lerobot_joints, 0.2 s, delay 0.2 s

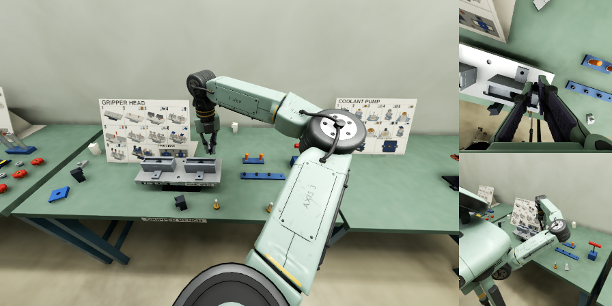R joints 41 111 -82 97 -68 95 40, 715 93 150, 0 -1 -100, 31 -95 0, 10. Torso joints 621. Base. Head 1 41. Camera 241 2 539, 76 2 -65, 2 -100 0
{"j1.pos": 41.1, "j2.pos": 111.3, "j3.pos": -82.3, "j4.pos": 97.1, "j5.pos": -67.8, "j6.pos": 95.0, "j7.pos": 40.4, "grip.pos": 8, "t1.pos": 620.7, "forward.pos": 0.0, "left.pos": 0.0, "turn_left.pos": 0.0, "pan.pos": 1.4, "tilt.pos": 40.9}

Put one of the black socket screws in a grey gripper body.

{"j1.pos": 36.3, "j2.pos": 111.6, "j3.pos": -84.0, "j4.pos": 95.6, "j5.pos": -67.8, "j6.pos": 93.6, "j7.pos": 46.0, "grip.pos": 0, "t1.pos": 620.7, "forward.pos": 0.1, "left.pos": 0.3, "turn_left.pos": 0.0, "pan.pos": 1.5, "tilt.pos": 40.9}
